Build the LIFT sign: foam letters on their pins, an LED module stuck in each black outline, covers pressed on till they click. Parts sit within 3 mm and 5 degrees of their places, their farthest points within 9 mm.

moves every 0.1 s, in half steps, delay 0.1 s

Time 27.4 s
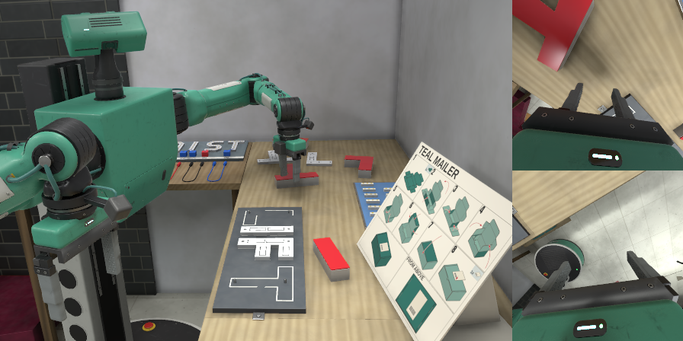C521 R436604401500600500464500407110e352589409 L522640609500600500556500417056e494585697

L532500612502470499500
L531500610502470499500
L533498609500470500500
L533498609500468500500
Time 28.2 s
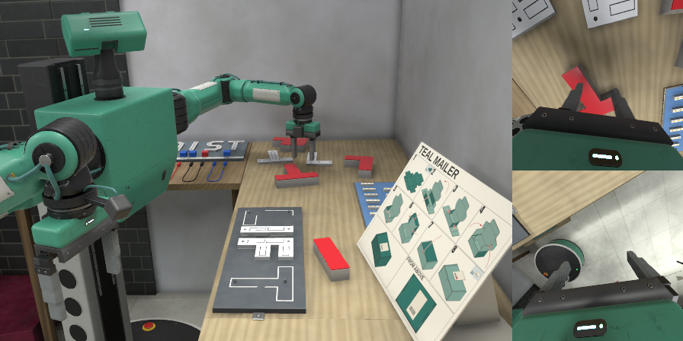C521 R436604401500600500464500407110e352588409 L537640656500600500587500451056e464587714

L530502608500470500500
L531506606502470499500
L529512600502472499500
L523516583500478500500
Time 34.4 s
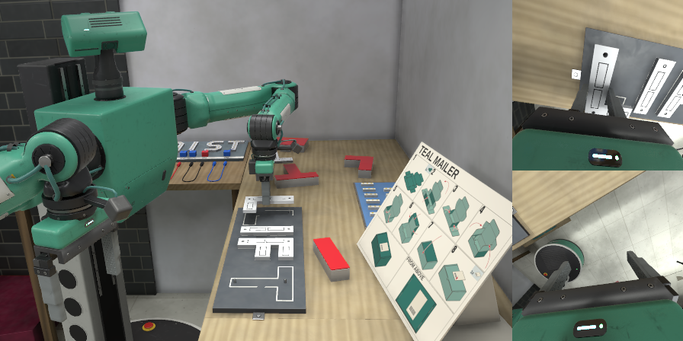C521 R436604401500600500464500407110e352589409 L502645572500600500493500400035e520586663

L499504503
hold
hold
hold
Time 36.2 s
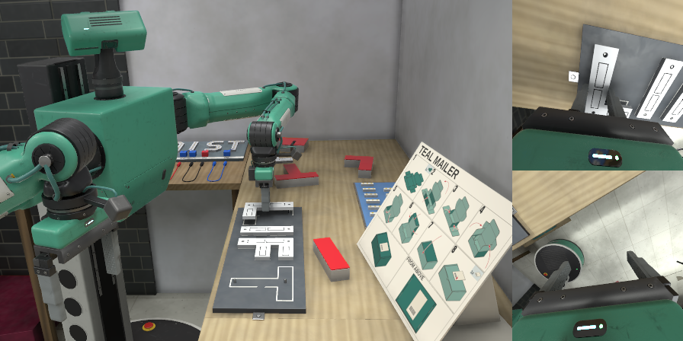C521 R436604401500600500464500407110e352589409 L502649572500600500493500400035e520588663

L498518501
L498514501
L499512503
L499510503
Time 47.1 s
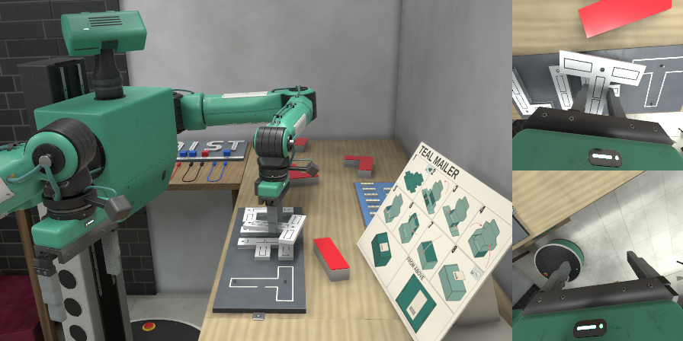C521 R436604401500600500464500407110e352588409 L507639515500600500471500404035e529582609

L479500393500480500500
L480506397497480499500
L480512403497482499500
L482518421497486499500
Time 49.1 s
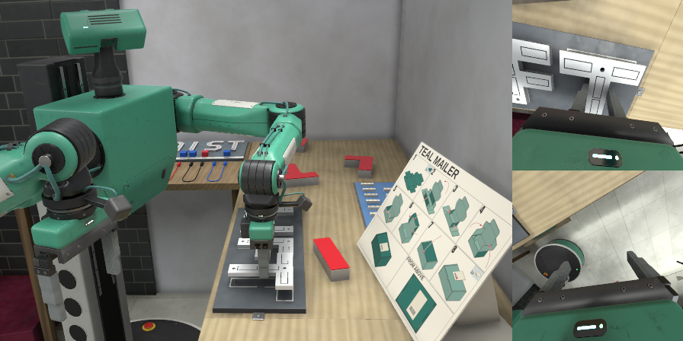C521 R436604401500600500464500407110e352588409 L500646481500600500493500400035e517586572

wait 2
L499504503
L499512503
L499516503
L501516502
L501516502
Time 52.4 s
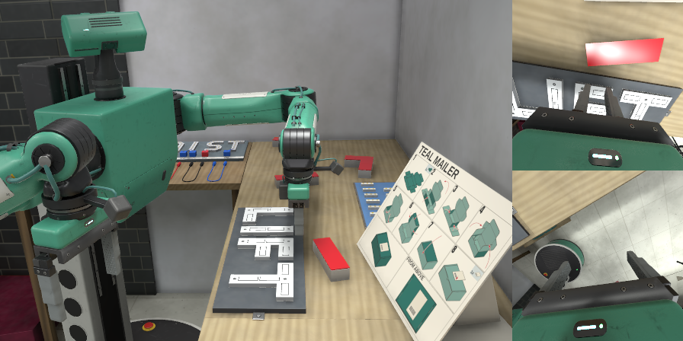C521 R436604401500600500464500407110e352589409 L524639516500600499492499400028e529582607

L583500570
L584500568502502499500e501496555
L587498564
L588498562
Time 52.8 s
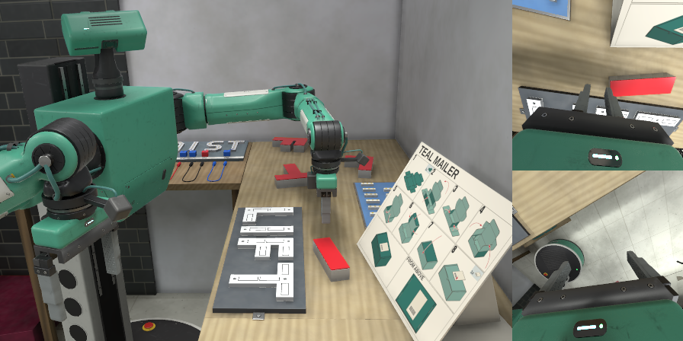C521 R436604401500600500464500407110e352588409 L542639531500600500491500400028e529583622

L588502562500500500500
L591504559
L592508554
L588512549e499504509
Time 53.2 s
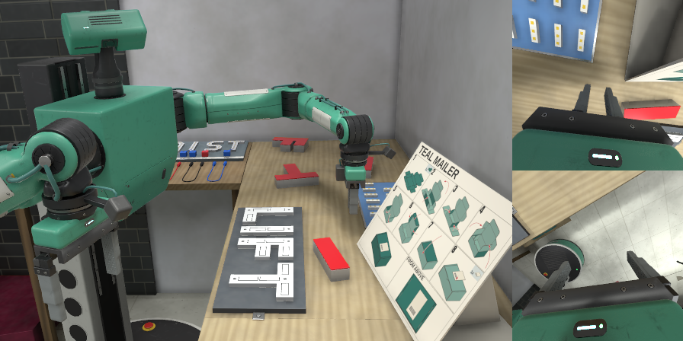C521 R436604401500600500464500407110e352588409 L561640543500600500491500400028e529584630

L583516542
L567522533
L546528522
L525524510
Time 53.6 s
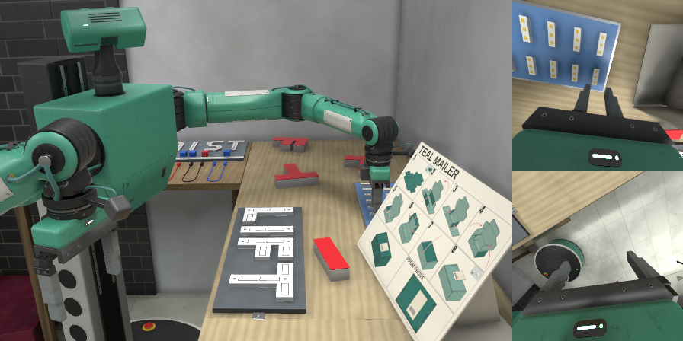C521 R436604401500600500464500407110e352588409 L577645551500600500491500400028e529585631

L508518504
L498510501
L496504501
hold
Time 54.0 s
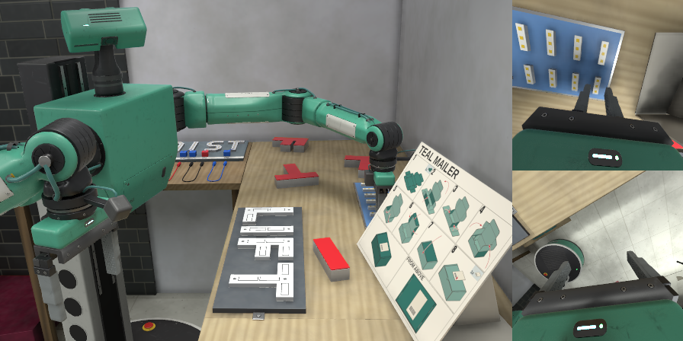C521 R436604401500600500464500407110e352588409 L579648552500600500491500400028e529588630

hold
hold
L499508503500502500500
L498518505
L498524505
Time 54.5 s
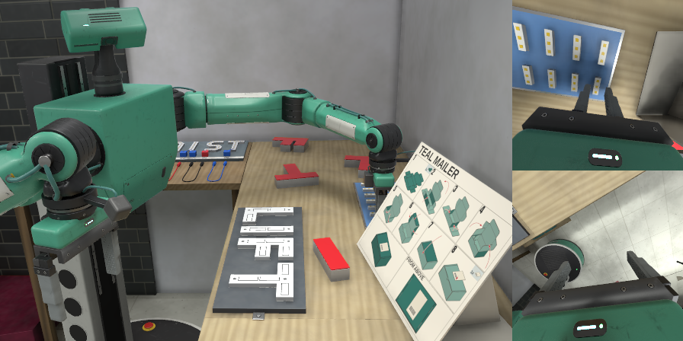C521 R436604401500600500464500407110e352588409 L579650552500600500490500400028e529588630

L499522503
L499516503
L499510503
L499504503
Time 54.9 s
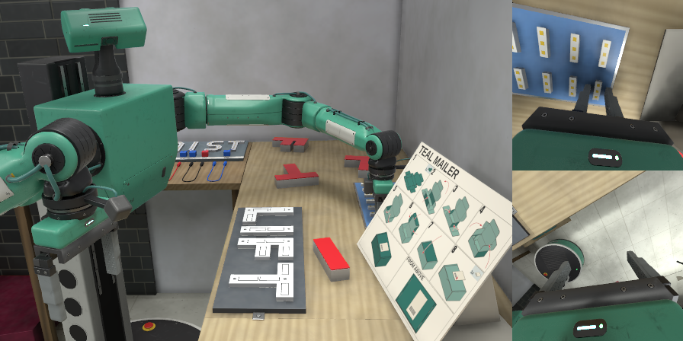C521 R436604401500600500464500407110e352588409 L579654552500600500490500400028e529591630

hold
L498498501500500500479
hold
hold
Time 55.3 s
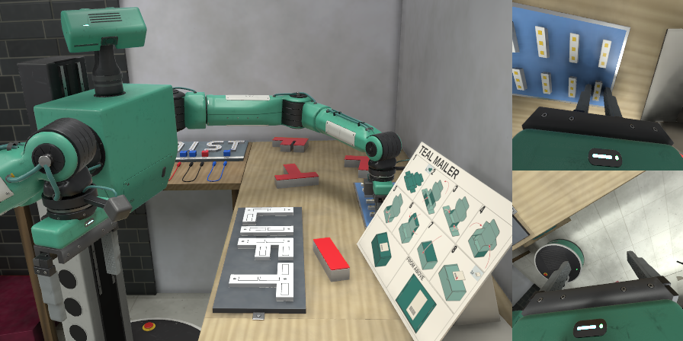C521 R436604401500600500464500407110e352588409 L579654552500600500490500400014e529591630

hold
hold
hold
L499496503498500501504
hold
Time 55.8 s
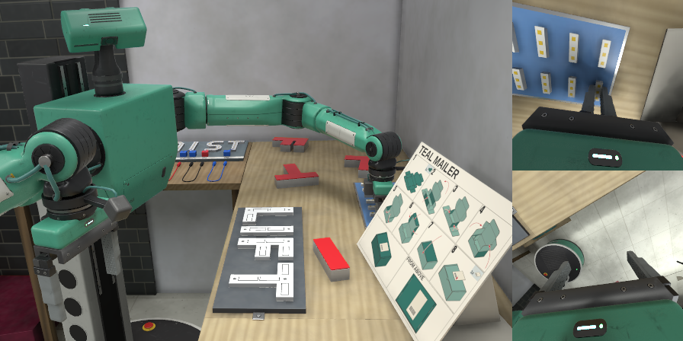C521 R436604401500600500464500407110e352588409 L579654552500600500490500400011e529591630

hold
hold
hold
L499482503
L497464503
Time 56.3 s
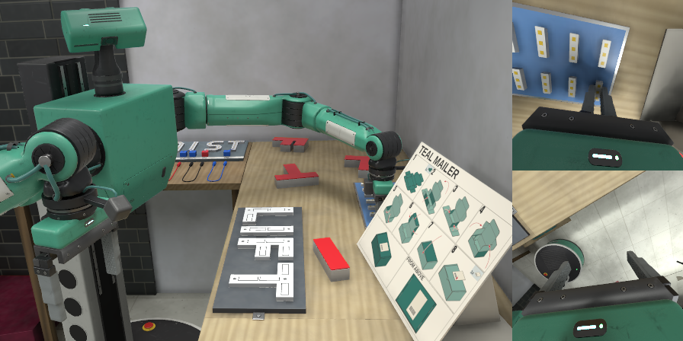C521 R436604401500600500464500407110e352588409 L579654552500600500490500400011e529591630

L489446498
L473442490500502500500
L446450473502518499500
L422466454500536500500e502482487
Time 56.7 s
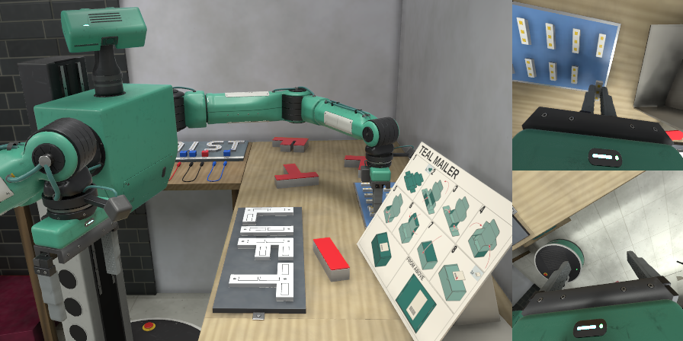C521 R436604401500600500464500407110e352588409 L575643550500600500488500401011e529587631

L409478441500552500500e504488475
L407486436500560500500e502494465
L408494433500564500500e503502456
L410496432500564500500e501496451
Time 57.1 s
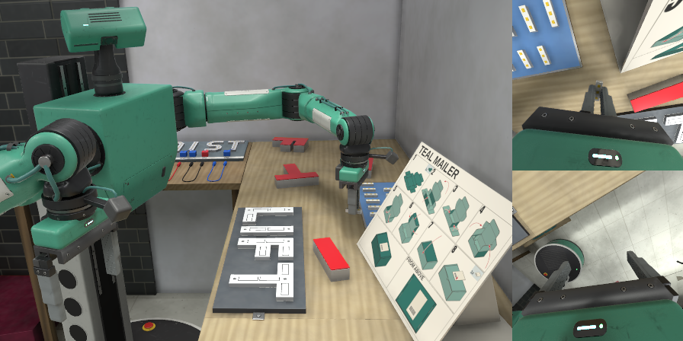C521 R436604401500600500464500407110e351588409 L556639537501600500451501413011e529584627

L411498430501564502500
L413498429501564502500
L416496426498564501500
L417498423498562501500
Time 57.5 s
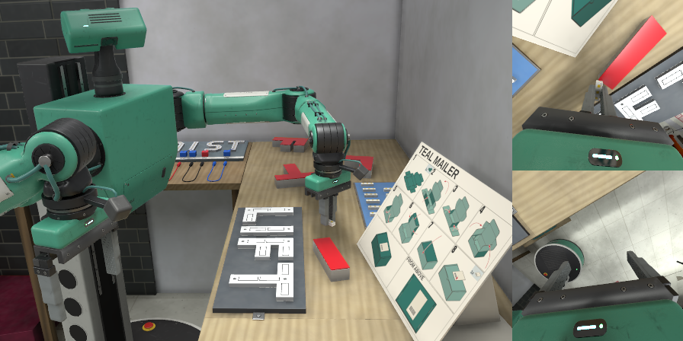C521 R436604401500600500464500407110e352588409 L538639521500600501416500445011e529584616

L419498421500562500500e489500417
L422500419500562500500e484496414
L429504421498558501500
L437510425498550501500
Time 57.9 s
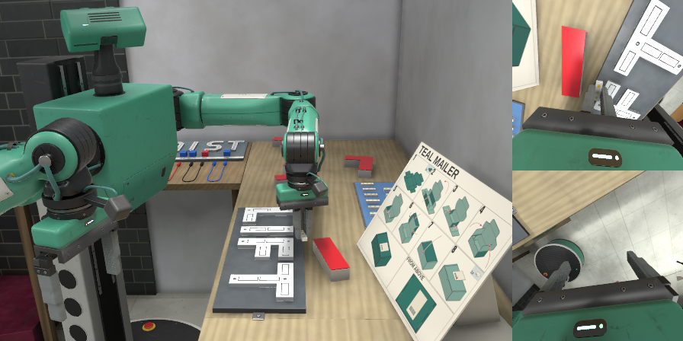C521 R436604401500600500464500407110e352587409 L521639504500600500401500489011e527584599

L451516435500530500500
L465524451
L484524472
L497518491
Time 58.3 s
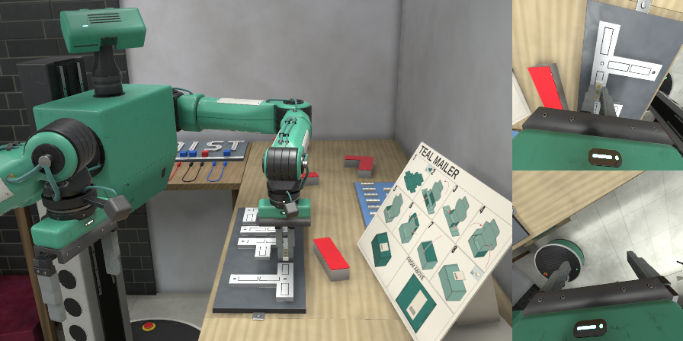C521 R436604401500600500464500407110e352588409 L512644491500600501400500507011e523586584

L500510500
L499504503
hold
hold
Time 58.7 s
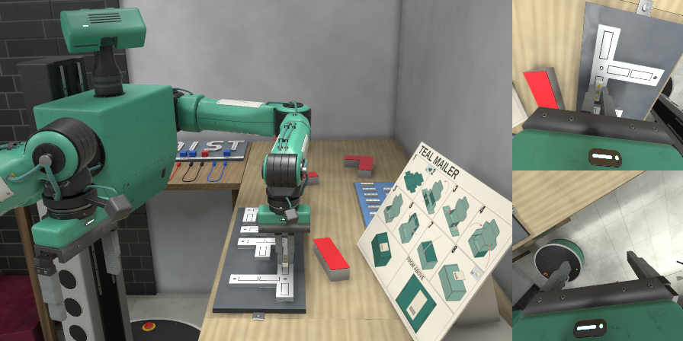C521 R436604401500600500464500407110e352588409 L512646490500600500400500507011e522588582

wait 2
L499506504
L499512504
L499518503
L499518503e499504496
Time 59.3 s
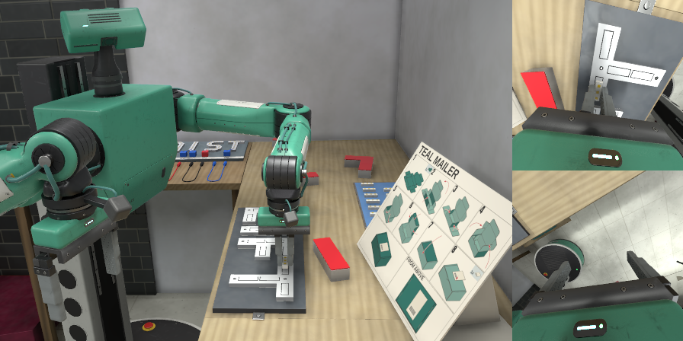C521 R436604401500600500464500407110e352588409 L512648490500600500400500507011e522589583

L499514503
L499508503
hold
hold
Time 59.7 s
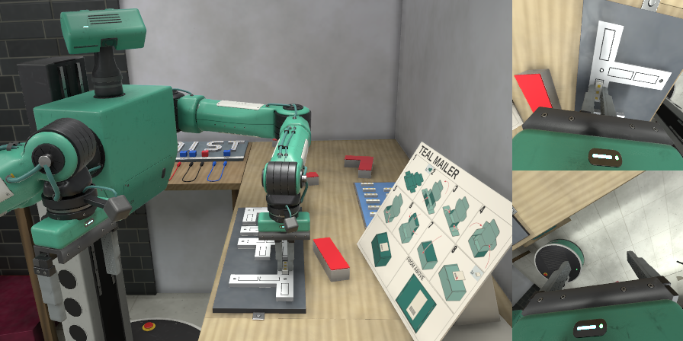C521 R436604401500600500464500407110e352588409 L512651490500600500400500507011e522590582

hold
L499500503500500500512
L499498503
hold
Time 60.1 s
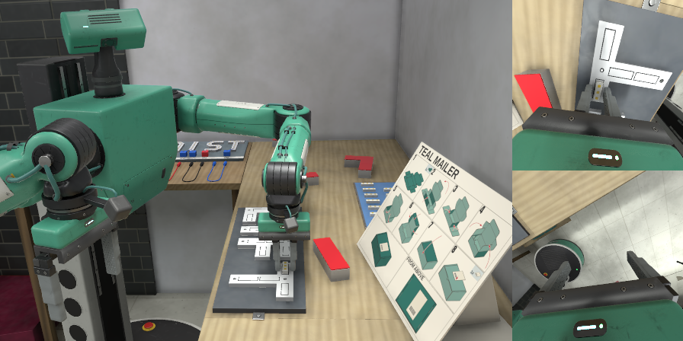C521 R436604401500600500464500407110e352588409 L512651490500600500400500507023e522590582

hold
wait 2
L499482503
L502466506498498501500
L513456519498488501500
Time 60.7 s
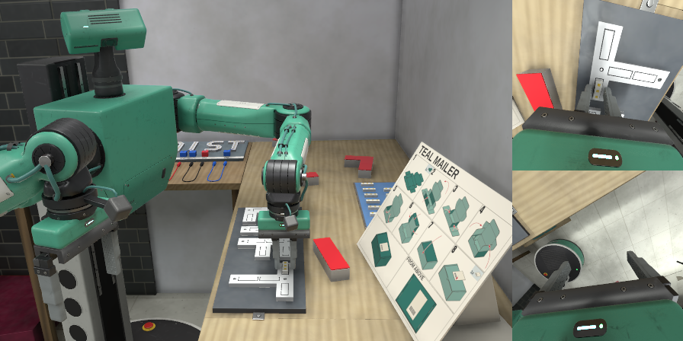C521 R436604401500600500464500407110e352588409 L512648490500600500400500507023e522589582

L530456536500476500505
L550462556500464500500
L567474574500456500500e521486571
L571488581500452500500e520492574
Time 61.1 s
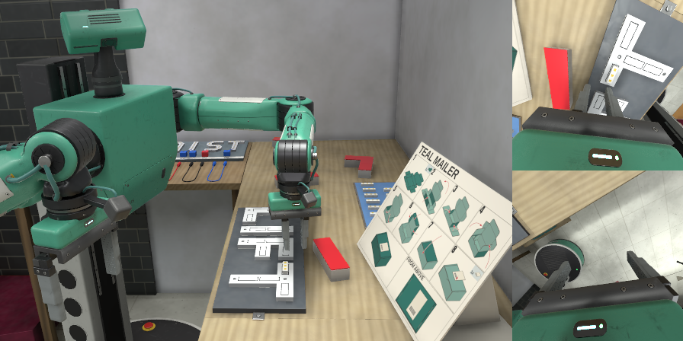C521 R436604401500600501464501407110e352588409 L520640499500600500401500486028e525585590

L571494581500452500500e516498573
L571500581500454500500e512502570
L573500580500454500500e509500567
L573498580500454500500e506502570
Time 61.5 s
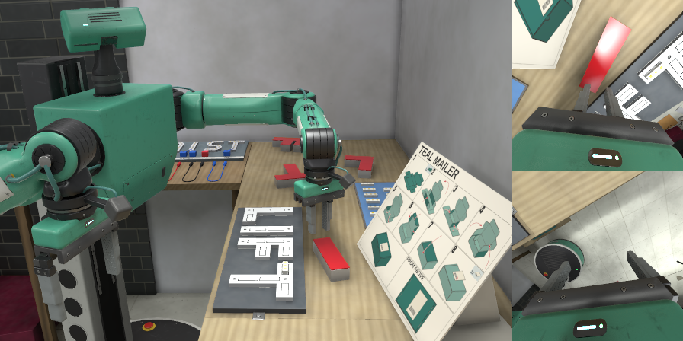C521 R436604401500600500464501407110e352587409 L536639516500600500412500453028e529584607

L571498581500452500500e503504563
L572500583500452500500e501500561
L571500581500454500500
L573498580500454500500
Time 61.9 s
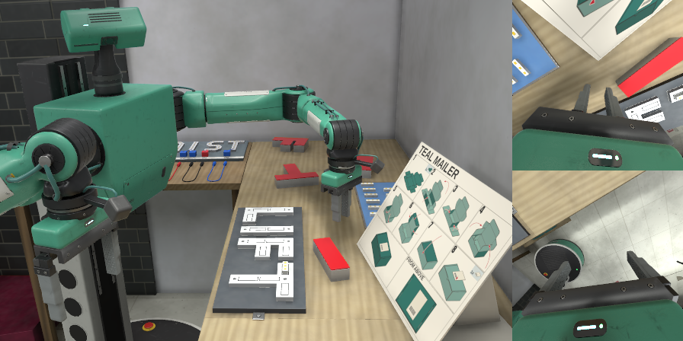C521 R436604401500600500464500407110e352588409 L551640533500600499434500425028e530584622

L571500581500454500500
L571502581500454500500
L571504579502454499500e495500540
L569510575502454499500e494498532
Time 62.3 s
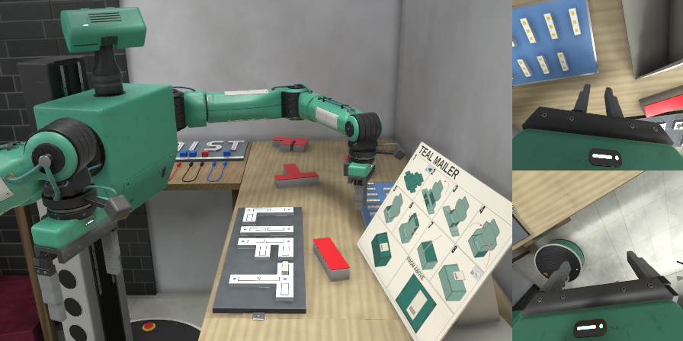C521 R436604401500600500464500407110e352588409 L567640550500600500463499407028e529585634

L562516567499458498500
L547526553499470498500
L530532536500482500500
L515528518
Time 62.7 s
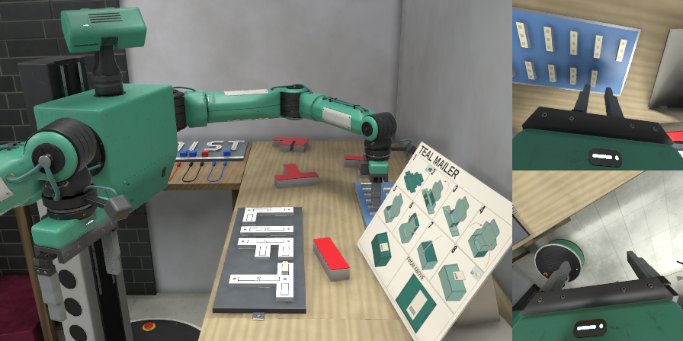C521 R436604401500600500464500407110e352588409 L579645562500600500489500401028e528586640

L505520507
L499510503
hold
hold
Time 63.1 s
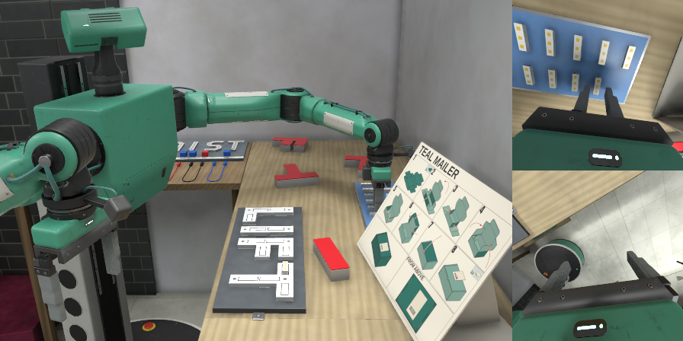C521 R436604401500600500464500407110e352588409 L580649564500600500490500400028e527589640

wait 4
L499512503
L501526504
L501528502500498500500
L499520503
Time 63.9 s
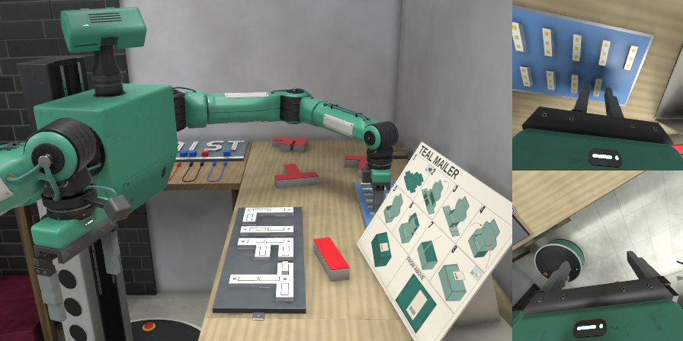C521 R436604401500600500464500407110e352588409 L580652564500600500490500400028e527590640

hold
L499500503
hold
L499498503500500500479
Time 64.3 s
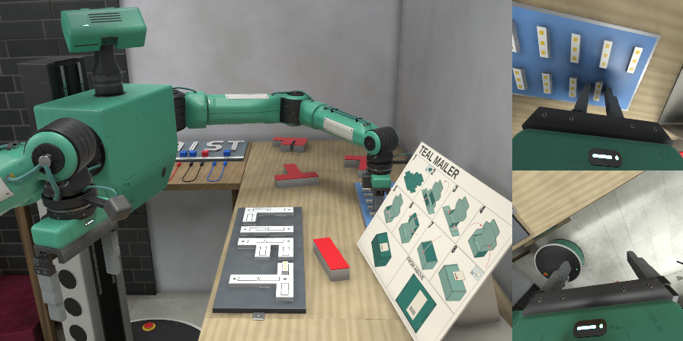C521 R436604401500600500464500407110e352588409 L580654564500600500491500400028e527592640

L499498503
hold
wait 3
L499482503
L498464501
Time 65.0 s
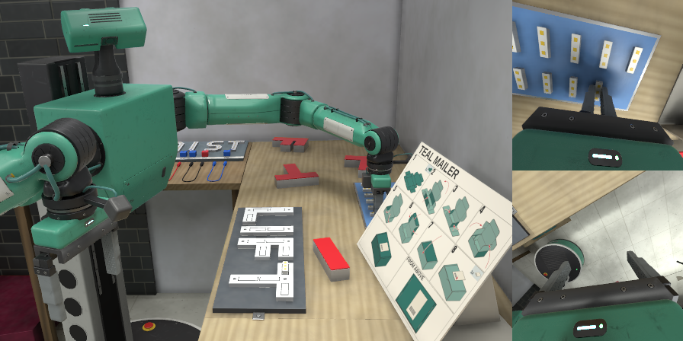C521 R436604401500600500464500407110e352588409 L580654564500600500491500400011e527592640

L492446494
L482440485
L461448461
L437464437
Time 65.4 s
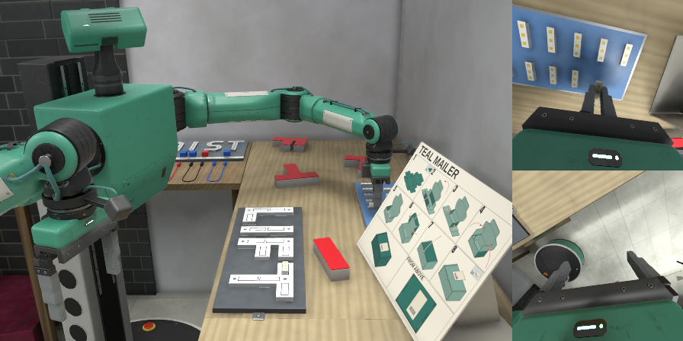C521 R436604401500600500464500407110e352588409 L579645562500600500491500400011e528588640

L426480424
L424488423
L423494421e508498450
L423498421e506498445
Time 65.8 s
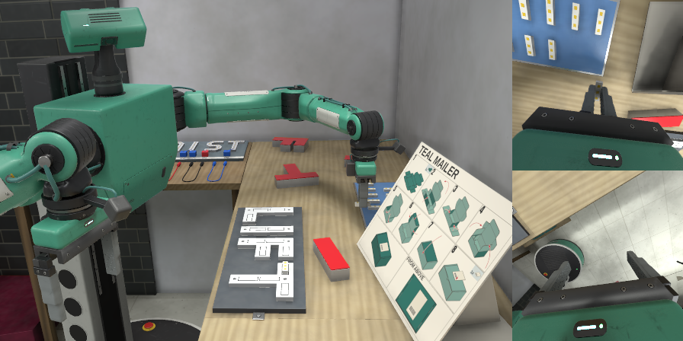C521 R436604401500600500464500407110e352588409 L565639547500600500491500400011e529586633

L423498421e503498442
L423496421e502500435
L424498423500498500500e499500432
L423498421e497502427
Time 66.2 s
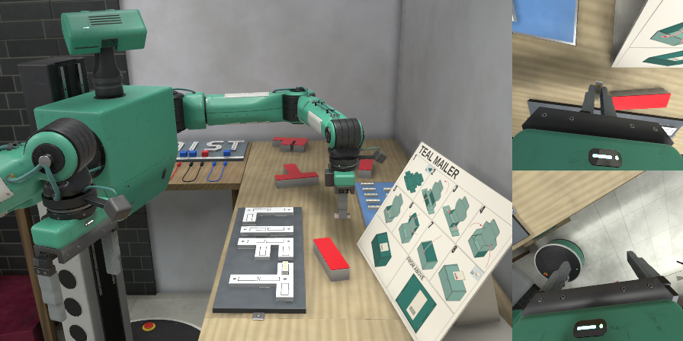C521 R436604401500600500464500407110e352588409 L548639530500600500491500400011e530586621

L423498421e494502424
L423498421e491500427
L421498422e487500422
L424498423e483500417
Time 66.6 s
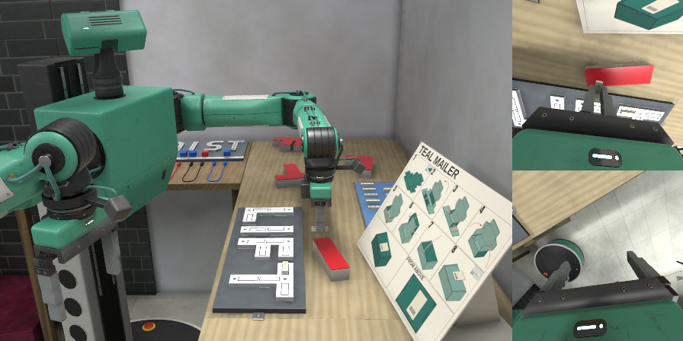C521 R436604401500600500464500407110e352588409 L532639512500600501492501400011e528585605

L423500421
L424500423497498499500
L427506426
L433512431
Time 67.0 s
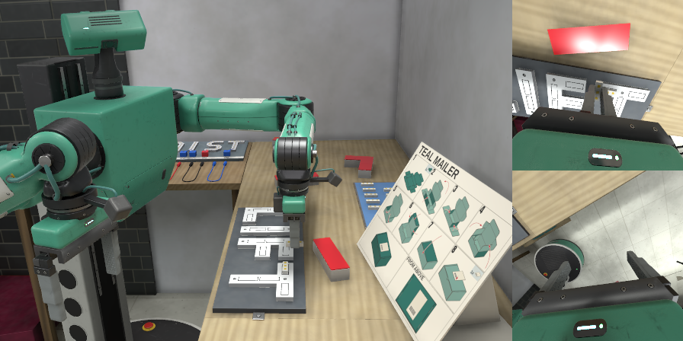C521 R436604401500600500464500407110e352588409 L516639495500600500493501400011e524586587

L444520444e473506435
L458522460e477506453
L477520478
L491518493
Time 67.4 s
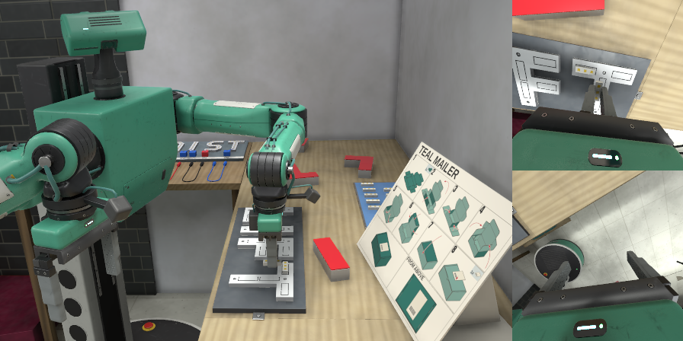C521 R436604401500600500464500407110e352588409 L504643482501600500493500400011e518587574

L498510501
hold
hold
hold
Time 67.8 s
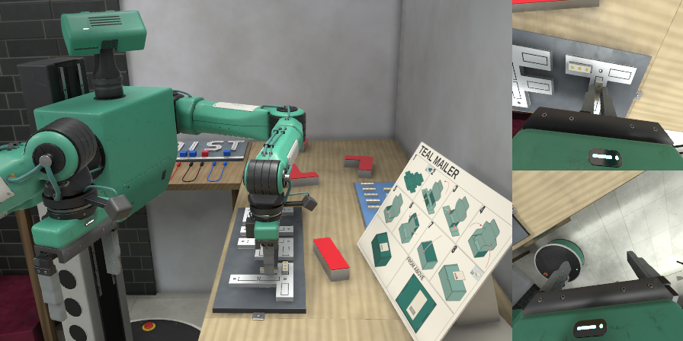C521 R436604401500600500464500407110e352588409 L502646481500600500493500400011e518589573

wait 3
L499510503
L497522503
L497524503
L498516501
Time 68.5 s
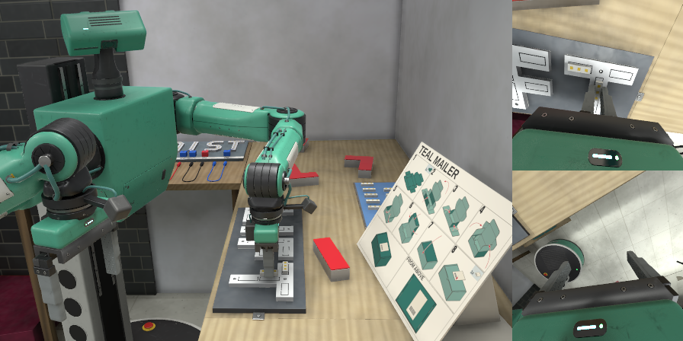C521 R436604401500600500464500407110e352588409 L502649481500600500493500400011e517590573

hold
L501504502
hold
hold
L501502502500500500512
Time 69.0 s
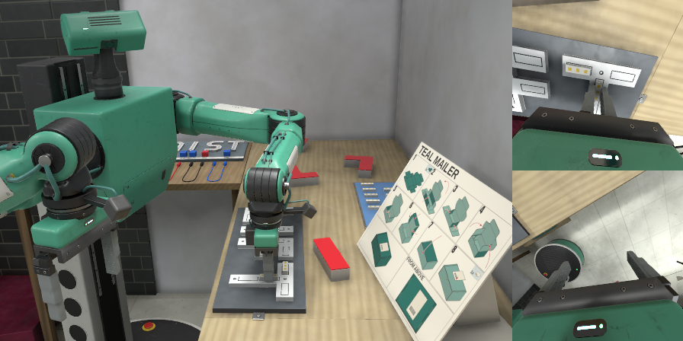C521 R435604401500600500464500407110e352588409 L502650481500600500493500400011e517591573

L501500502
hold
L499496503
hold
hold
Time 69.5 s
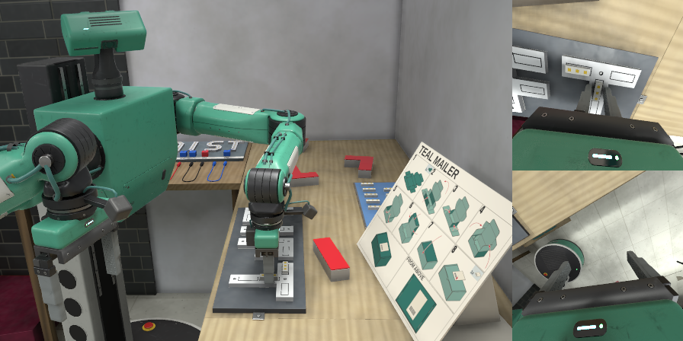C521 R436604401500600500464500407110e352588409 L502651481500600500493500400023e517592573

hold
hold
L499480503
L502462506500500500505
L517452524
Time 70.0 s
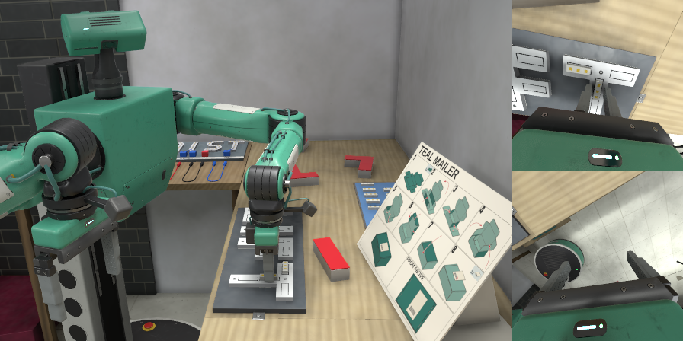C521 R436604401500600500464500407110e352588409 L502648481500600500493500400023e517591573

L536454547
L555466570e532482567
L566478585e533488581
L573488591e530494589
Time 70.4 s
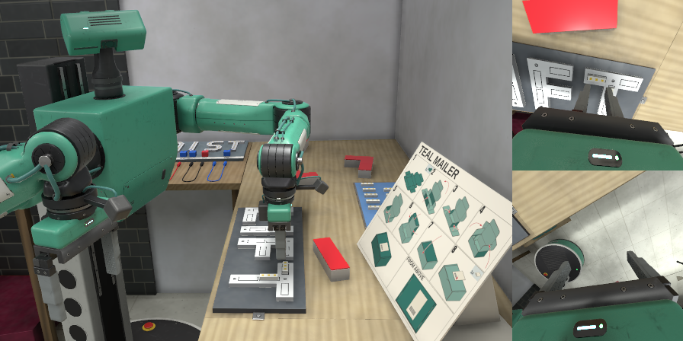C521 R436604401500600500464501407110e352588409 L511640492500600500493500400028e522586582

L573496591500502500500e525500589
L573498591e520498586
L573498591
L573500591
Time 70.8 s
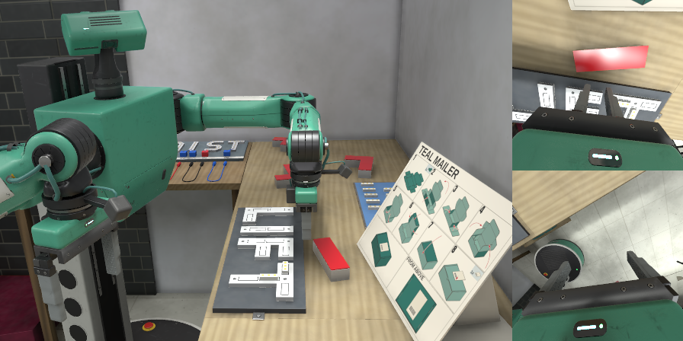C521 R436604401500600500464500407110e352588409 L527639511500600499492500400028e528585602

L573500591
L573500591
L573500591e498498571
L573500591e497496569
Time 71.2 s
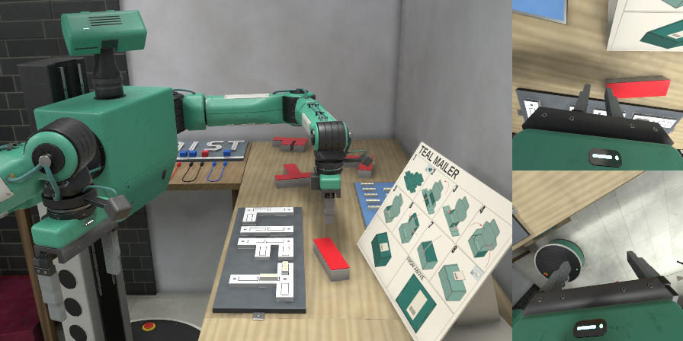C521 R436604401500600500464500407110e352588409 L543639530500600500492500400028e530587620

L572498589e495498563
L572498589500502500500e494504560
L575498590e492504556
L573502591e492502550
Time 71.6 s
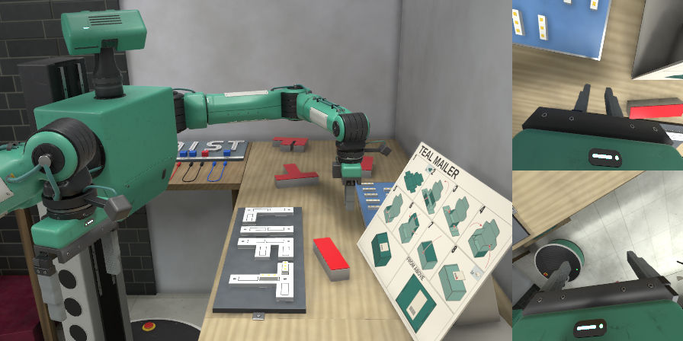C521 R436604401500600500464501407110e352588409 L559639549500600499491499400028e528586635

L573504591e491502546
L570508588e492504537
L565516581e492506531
L550526563
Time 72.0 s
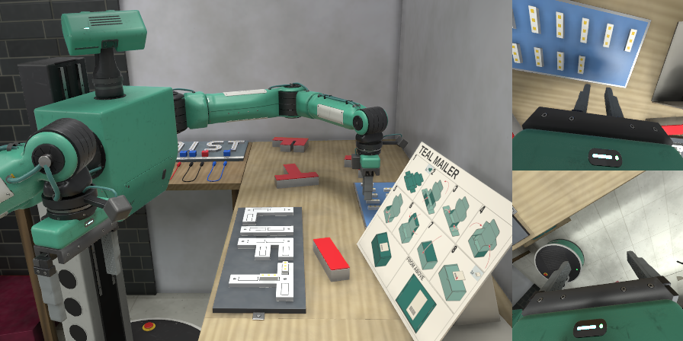C521 R436604401500600500464500407110e352588409 L575641567500600499491499400028e526587646

L536530547
L520528525
L505522509
L498512501
